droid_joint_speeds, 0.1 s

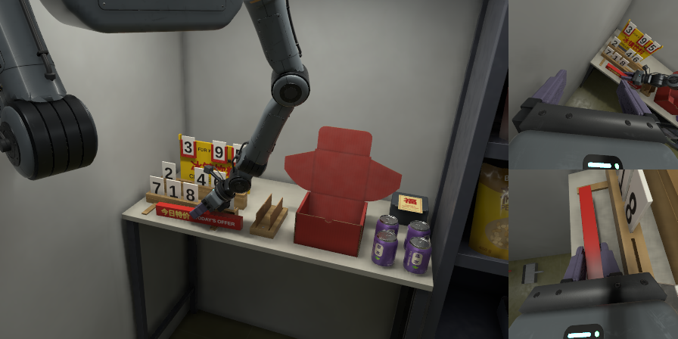R joints -7 32 -42 53 -1 18 -156, 317 -301 40, 62 38 -69, 52 -85 0, 29. L joints -42 -5 6 141 -54 -45 -162, 293 98 418, 58 -50 -64, -56 -82 13, 94. Torso joints 786. Base. Camera -708 348 711, 69 -61 -39, -65 -76 4

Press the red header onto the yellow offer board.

[0.00, 0.00, 0.00, 0.01, 0.00, -0.01, 0.00, 1.00, 0.00, 0.00, 0.00, 0.00, 0.00, 0.00, 0.00, 0.00, 0.000, 0.000, 0.000, 0.00]
